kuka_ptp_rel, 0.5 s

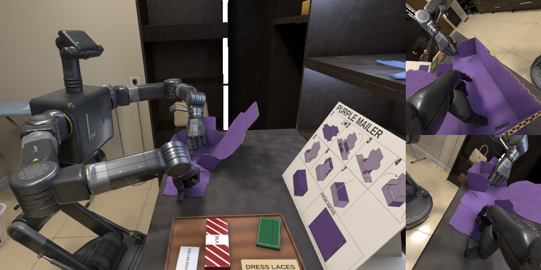R joints 88 56 -81 87 121 -73 -65, 491 -238 -3, 0 5 -100, 0 100 5, 27, tips 16 17 106, 16 76 107, 6 43 74, -10 40 66, -22 39 60. L joints 97 34 -89 96 106 -57 -34, 485 32 14, 9 1 -100, 0 100 1, 67, tips 16 8 123, 15 -104 124, 6 -44 75, -10 -40 66, -21 -39 60. Torso joints 228. Base. Camera 665 -903 484, -14 91 -39, 99 13 -4

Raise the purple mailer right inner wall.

R: PTP_REL {A1 -1.97, A2 -0.30, A3 2.00, A4 0.02, A5 2.88, A6 1.74, A7 -0.85}
R: GRIP(27.9)
L: PTP_REL {A1 -0.01, A2 0.10, A3 0.03, A4 0.03, A5 0.05, A6 -0.01, A7 -0.08}
L: GRIP(51.8)
L: SET_thumb({thumb_x -0.5, thumb_y 1.1, thumb_z 0.5})
L: SET_index({index_x 0.9, index_y -0.2, index_z 0.1})
SET_base({forward 0.0, left -0.2, turn_left -0.05})
